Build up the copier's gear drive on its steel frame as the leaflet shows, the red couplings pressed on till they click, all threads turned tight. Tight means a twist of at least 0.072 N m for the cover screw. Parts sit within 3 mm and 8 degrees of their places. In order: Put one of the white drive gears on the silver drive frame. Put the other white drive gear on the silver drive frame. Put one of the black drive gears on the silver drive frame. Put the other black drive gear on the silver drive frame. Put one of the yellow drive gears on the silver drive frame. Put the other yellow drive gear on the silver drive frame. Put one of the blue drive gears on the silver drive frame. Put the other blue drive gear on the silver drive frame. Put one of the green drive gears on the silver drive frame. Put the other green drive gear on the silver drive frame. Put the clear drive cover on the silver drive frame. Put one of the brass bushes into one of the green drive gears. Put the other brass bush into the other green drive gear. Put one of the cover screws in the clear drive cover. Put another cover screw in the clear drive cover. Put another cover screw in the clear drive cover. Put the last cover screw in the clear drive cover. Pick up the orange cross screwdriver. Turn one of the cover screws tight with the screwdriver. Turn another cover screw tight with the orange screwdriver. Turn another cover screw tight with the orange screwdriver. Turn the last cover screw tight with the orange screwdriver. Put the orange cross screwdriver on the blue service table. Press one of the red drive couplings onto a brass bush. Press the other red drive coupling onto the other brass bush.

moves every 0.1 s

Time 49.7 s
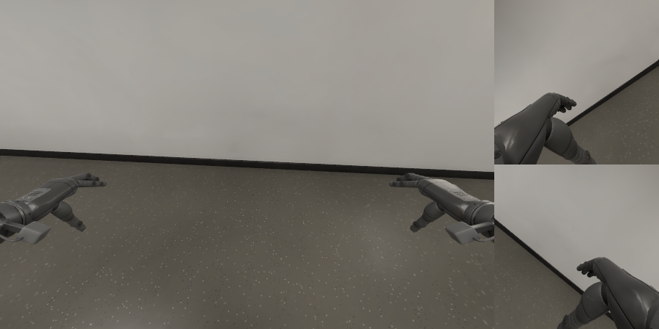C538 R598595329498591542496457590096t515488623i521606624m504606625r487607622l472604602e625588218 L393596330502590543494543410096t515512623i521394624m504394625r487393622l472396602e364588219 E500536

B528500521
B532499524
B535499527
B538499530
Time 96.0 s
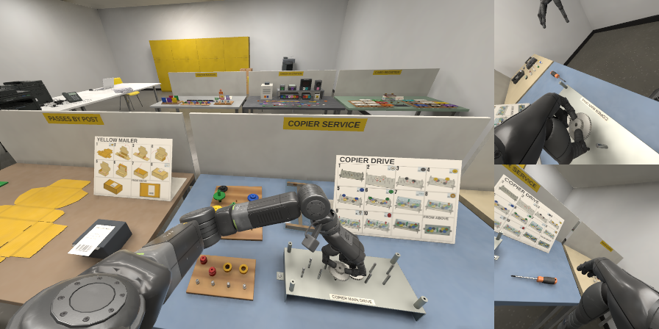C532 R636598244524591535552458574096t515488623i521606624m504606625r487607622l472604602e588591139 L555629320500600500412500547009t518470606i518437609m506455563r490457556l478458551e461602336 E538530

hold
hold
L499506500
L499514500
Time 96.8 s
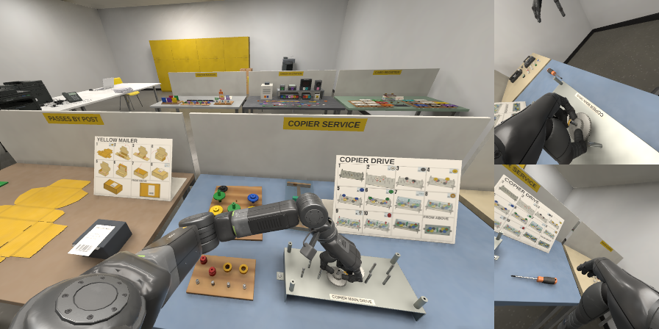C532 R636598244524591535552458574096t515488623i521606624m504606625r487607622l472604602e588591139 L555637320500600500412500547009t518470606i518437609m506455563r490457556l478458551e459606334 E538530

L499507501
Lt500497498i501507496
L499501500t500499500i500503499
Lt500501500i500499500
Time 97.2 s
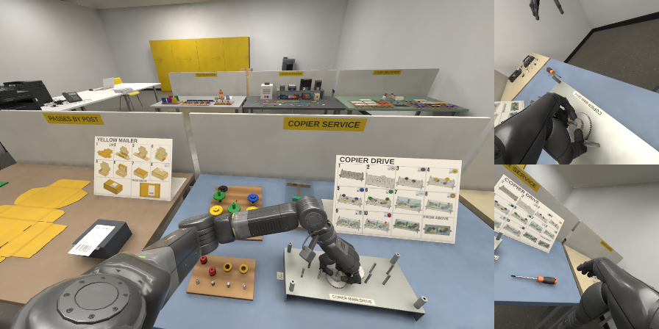C532 R636598244524591535552458574096t515488623i521606624m504606625r487607622l472604602e588591139 L555639320500600500412500547009t518470606i518437609m506455563r490457556l478458551e459606333 E538530

Lt500502500
Lt500502500i500498500
Lt500503500i500498500
Lt499504500i499496500
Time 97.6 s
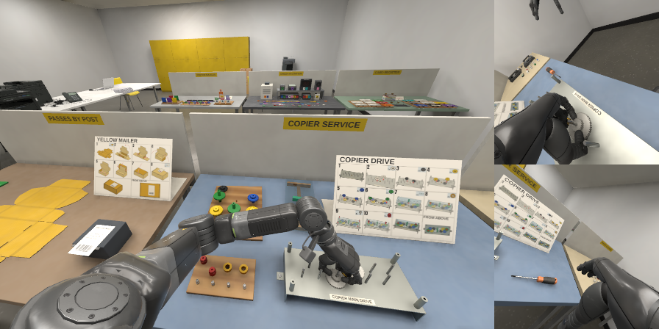C532 R636598244524591535552458574096t515488623i521606624m504606625r487607622l472604602e588591139 L555639320500600500412500547013t518473607i518435609m506455563r490457556l478458551e459606333 E538530

Lt499502500m500501503r500501502l500501501
Li499498499m500501507r500502504l500500503
Lt500499500m500502507r500501503l500501504
Li500500499m500500506r500501507l501503504
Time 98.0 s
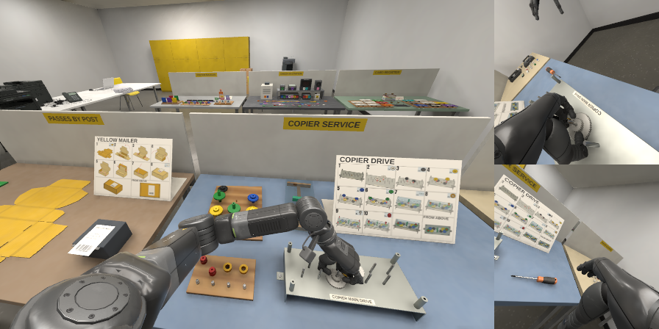C532 R636598244524591535552458574096t515488623i521606624m504606625r487607622l472604602e588591139 L555639320500600500412500547016t517475607i517432608m506457569r490459560l478459554e459606333 E538530

Lm500500504r500501505l501502504
Lm500500503r500501504l501501504
Lm500500502r500500502l501500502
Ll500500501
hold
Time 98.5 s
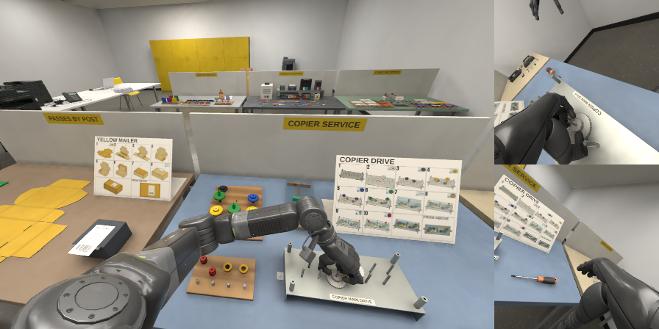C532 R636598244524591535552458574096t515488623i521606624m504606625r487607622l472604602e588591139 L555639320500600500412500547015t517474607i517432608m506457574r490460566l479461559e459606333 E538530

L499497501l500500501
L499492501
L499484501
L500475500
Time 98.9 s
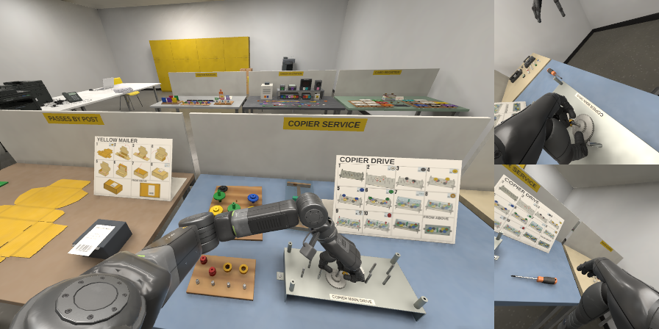C532 R636598244524591535552458574096t515488623i521606624m504606625r487607622l472604602e588591139 L555635320500600500412500547015t517474607i517432608m506456574r490460566l478461560e459605334 E538530

L500469501
L500467501
L499471501
L499477500
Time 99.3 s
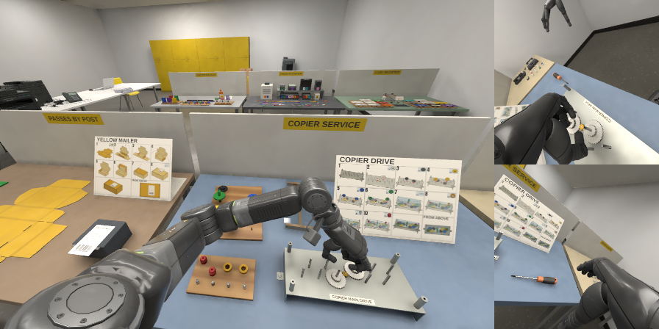C532 R636598244524591535552458574096t515488623i521606624m504606625r487607622l472604602e588591139 L555623320500600501412500547015t517474607i517432608m506456574r490460566l478461560e462601337 E538530

L499485500
hold
hold
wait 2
Lt500503504i499497506
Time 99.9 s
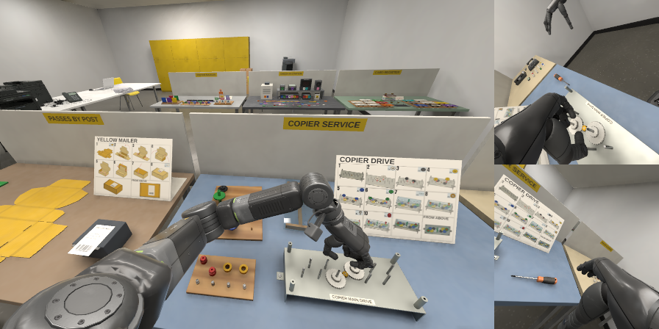C532 R636598244524591535552458574096t515488623i521606624m504606625r487607622l472604602e588591139 L555620320500600500412500547015t517474607i517431608m506456574r490460566l478461560e463599337 E538530

Lt501512514i498485515
Lt500526517i498472516
Lt500531511i500470507
Lt499523503
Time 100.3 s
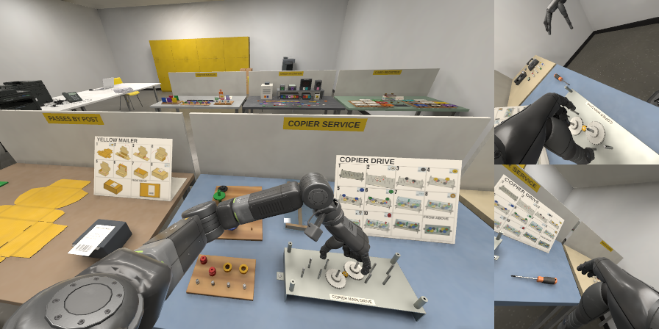C532 R636598244524591535552458574096t515488623i521606624m504606625r487607622l472604602e588591139 L555620320500600500412500547061t518504625i515399625m506456574r490460566l478461560e463599337 E538530

Lt498511499i501492499
Lt498505499i500497500
hold
hold
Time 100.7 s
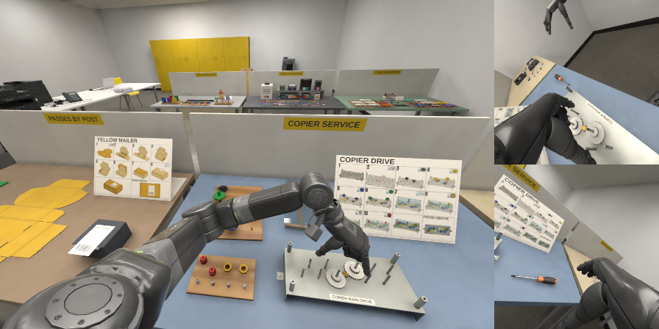C532 R636598244524591535552458574096t515488623i521606624m504606625r487607622l472604602e588591139 L555620320500600500412500547071t515512623i515395624m506456574r490460566l478461560e463599337 E538530

L491500503500498500500t500497501i500502501
L480501505500496500500t500491501i500507501
L465503509500492500500t500487501i500512501
L453505511499490500500t499488500i499513500e448498501
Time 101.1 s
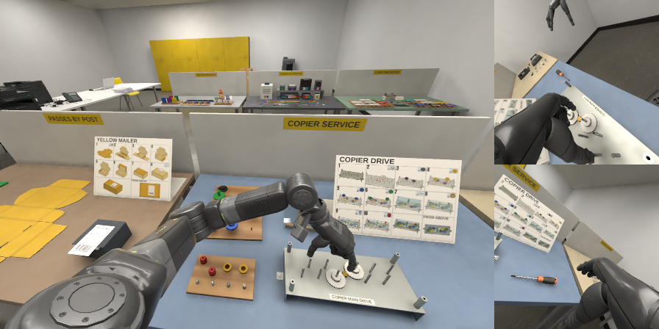C532 R636598244524591535552458574096t515488623i521606624m504606625r487607622l472604602e588590139 L545621323500600501408500540054t516501625i515406625m506456574r490460566l478461560e454600338 E538530

L447506513499489500500t499489500i499512500
L445505513500488500500t500496500i500501500
L446505513500488501500t500493500i500506500m500500499r500500499l501499499
L447506513500488501500t500498500i500503500m500500501r500500501l501500500
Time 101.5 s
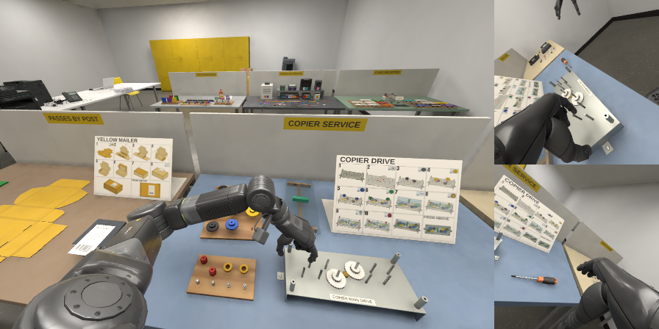C532 R636598243525591535552458574096t515488623i521606624m504606625r487607622l472604602e589591139 L523624328500600500403500524041t515492625i515415625m506456574r490460566l479461559e429596336 E538530

L447506513500488500500t500496500i500505500m500500501
L448506515500489500500t500499500r500500501
L450506520499489501500t501493500i501507500m500500498r500500498l500500499
L454506526499490501500t500498500i500501500m500500499r500500499l500499500
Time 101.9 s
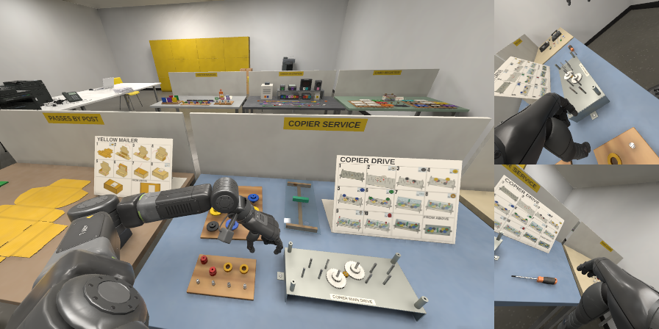C532 R637598243525591535552457574096t515488623i521606624m504606625r487607622l472604602e589591139 L503626335500600500400500508034t515487625i515420625m506456574r490460565l479461559e405584329 E538530

L457505532500490500500t500496500i500504500
L459505536500490500500t500501500i500498500m500500501r500500501
L460505537500490500500i500498500
L460505537500490500500t500502500
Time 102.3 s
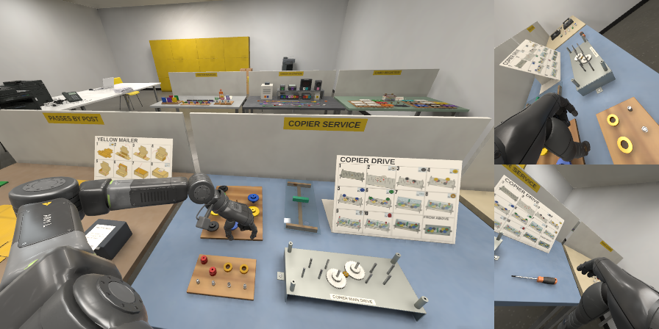C532 R636598243525591535552458574096t515488623i521606624m504606625r487607622l472604602e589591139 L486629349500600500400500494035t515488625i515419625m506456574r490460566l479460560e393566322 E538530

L460505537500490501500l500501500
L460505537500490501500
L460505537500490500500
L459506537500490500500
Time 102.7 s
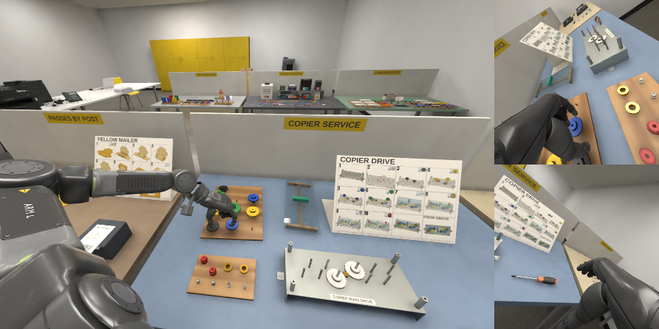C532 R636598243525591535552458574096t515488623i521606624m504606625r487607622l472604602e589591139 L469631364500600500402500480036t515488625i515418625m506456574r490460566l479461560e390553318 E538530

L463507534500491500500
L468510530500492501500
L479513519500495501500
L491516508
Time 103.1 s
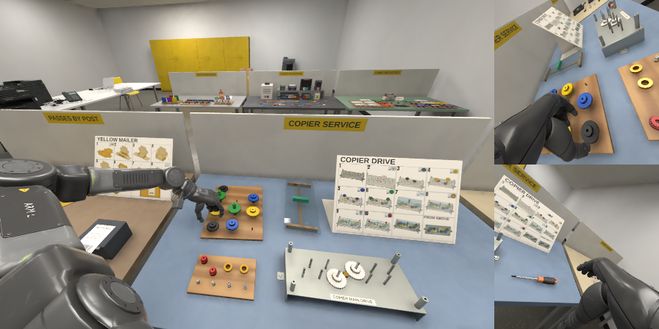C532 R637598243525591535552458574096t515488623i521606624m504606625r487607622l472604602e589591139 L458635374500600499404500471036t515488625i515418625m506456574r490460566l479461560e389552318 E538530

L499513502
L501509501
L501505501
hold
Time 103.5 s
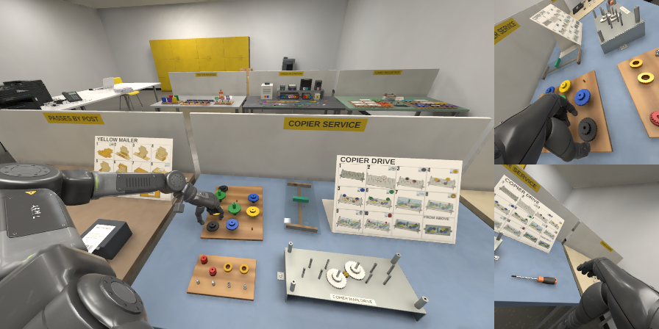C532 R637598243525591535552458574096t515488623i521606624m504606625r487607622l472604602e589591139 L457639374500600500404499471036t515488625i515418625m506456574r490460566l479461560e390555318 E538530

hold
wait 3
L502500500
hold
L502500500
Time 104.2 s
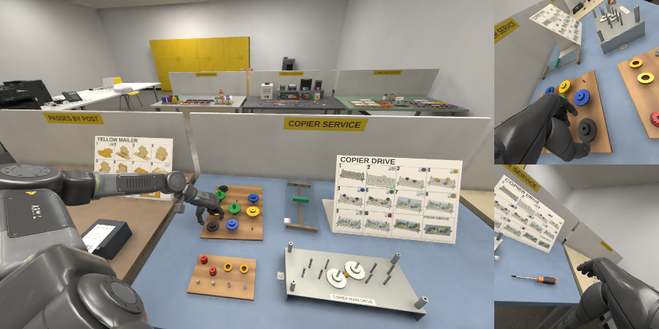C532 R637598243525591535552458574096t515488623i521606624m504606625r487607622l472604602e589591139 L458639374499600500404499471036t515488625i515418625m506456574r490460566l479461560e390555318 E538530

hold
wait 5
L501505500
L501511499
L500514499500500499500
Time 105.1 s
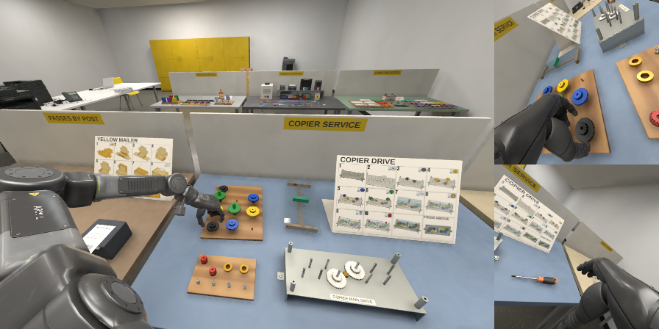C532 R637598243525591535552458574096t515488623i521606624m504606625r487607622l472604602e589591139 L458642374500600500404499471036t515488625i515418625m506456574r490460566l479461560e390556319 E538530

L500513500
L501510501
L501507501
L501504501
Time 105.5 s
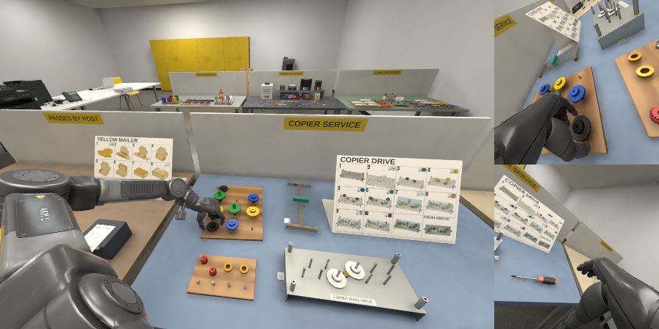C532 R637598243525591535552458574096t515488623i521606624m504606625r487607622l472604602e589591139 L458646374501600500404500471036t515488625i515418625m506456574r490460566l479461560e390559319 E538530

hold
hold
hold
Lt500495500i500505500
hold
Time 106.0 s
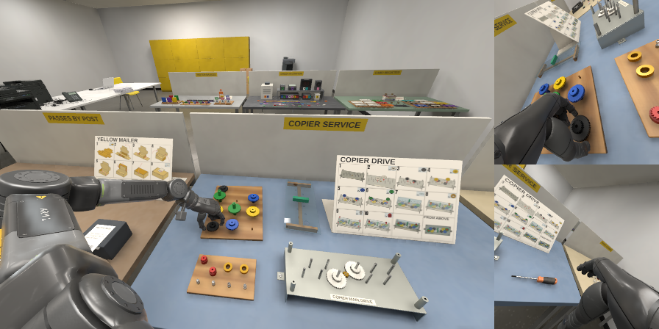C532 R637598243525591535552458574096t515488623i521606624m504606625r487607622l472604602e589591139 L458646374500600500404500471032t515486625i515421625m506456574r490460566l479461560e390559320 E538530

Lt500495500i500505500
Lt500496500i500505500
Lt500496500i500505500
Lt500496499i500505499m500500499r500500499
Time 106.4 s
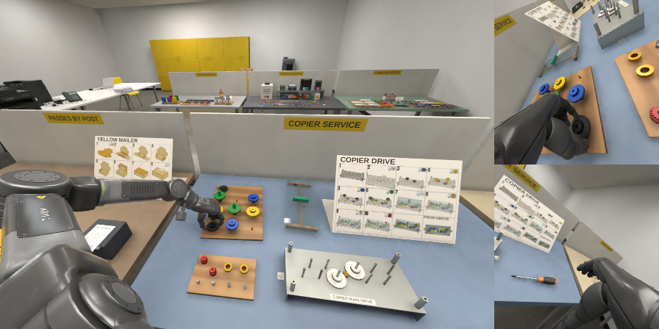C532 R637598243525591535552458574096t515488623i521606624m504606625r487607622l472604602e589591139 L458646374501600500404500471028t515483625i515424626m506456574r490460566l479461560e390559320 E538530

Lt500489498i501510498m500500497r500500497l501500498
Lt501484497i502515497
Lm500500497r500500497l501499497
Lt501484497i502516497m500500497r500500497
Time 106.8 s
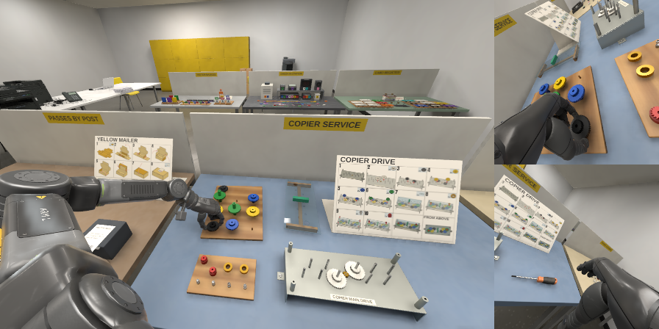C532 R637598243525591535552458574096t515488623i521606624m504606625r487607622l472604602e589591139 L458646374500600500404500471026t515482624i515425625m506456570r490460563l479461557e390559320 E538530

Lm500500497r500500497l501500497
Lm500500497r500500497l500500498
hold
Lm500500497r500499497l500500498
L501494500
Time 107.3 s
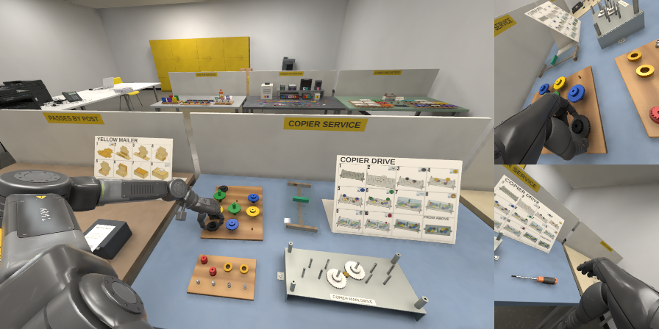C532 R637598243525591535552458574096t515488623i521606624m504606625r487607622l472604602e589591139 L458646374500600500404500471026t515482624i515425625m506456567r490460559l479461554e390559320 E538530

L501488500m500500497r500499498l500499498
L501477501
L502471500
L511472498m500499499r499499499l500499499
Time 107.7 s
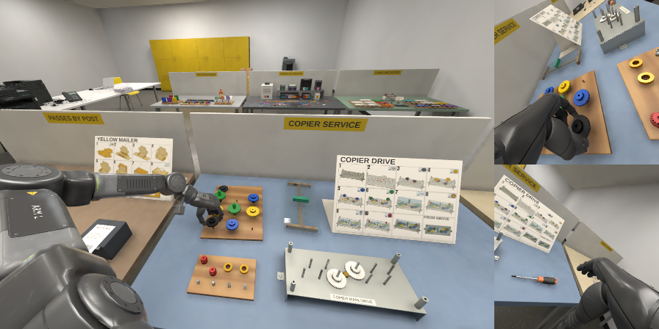C532 R637598243525591535552458574096t515488623i521606624m504606625r487607622l472604602e589591139 L458638374500600500404500471026t515482624i515425625m506456564r490459557l478460552e390554318 E538530

L522477496
L537485493500501501500
L547491490r500499499l500499499
L553495489500501500500
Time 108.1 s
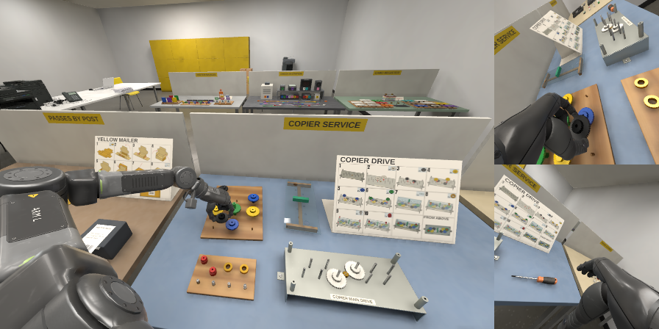C532 R637598243525591535552458574096t515488623i521606624m504606625r487607622l472604602e589591139 L471632371500600500404500472026t515482624i515425625m506455563r490458556l478458551e391560320 E538530

L554495490
L554495490500501500500e525546517
L555495489
L555495488500502500500
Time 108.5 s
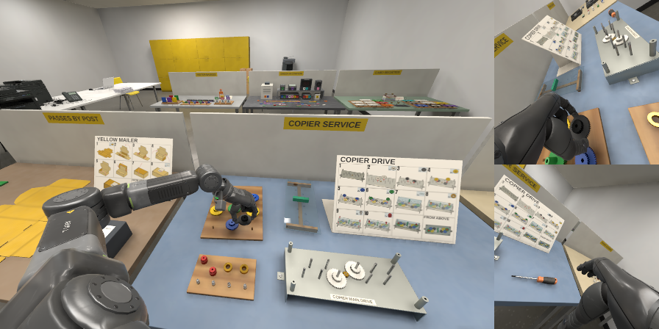C532 R636598243525591535552458574096t515488623i521606624m504606625r487607622l472604602e589590139 L493630366500600500404500473026t515482624i515425625m506455563r490457556l478458551e401578327 E538530

L554495488
L553495488
L552495486501501500500
L550495480
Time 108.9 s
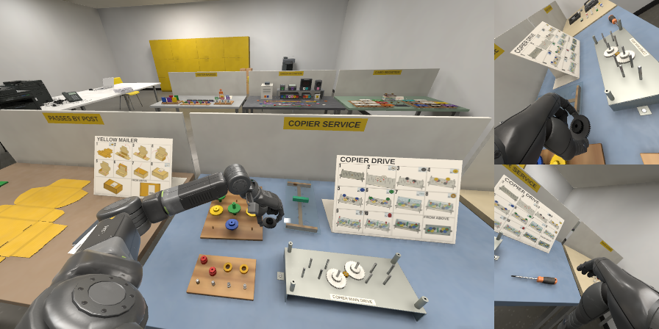C532 R636598243525591535552458574096t515488623i521606624m504606625r487607622l472604602e589590139 L515628361500600500403500475026t515482624i515425625m506455563r490457556l478458551e418591333 E538530

L547495475500501500500
L544495471500501500500
L543495469
L543496467500501500500
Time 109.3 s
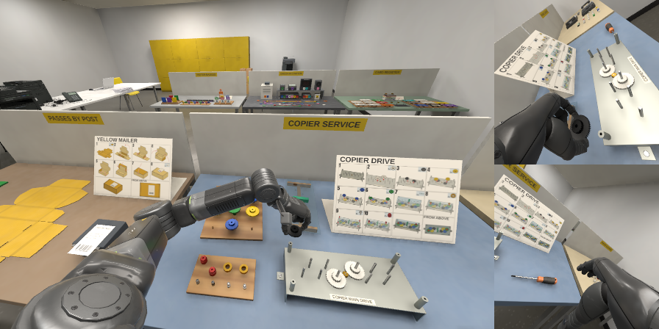C532 R636598243525591535552458574096t515488623i521606624m504606625r487607622l472604602e589590139 L533626349499600501403500476026t515482624i515425625m506455563r490457556l478458551e435598337 E538530

L543496467
L542495468500502499500
L543495468
L543495467500501500500
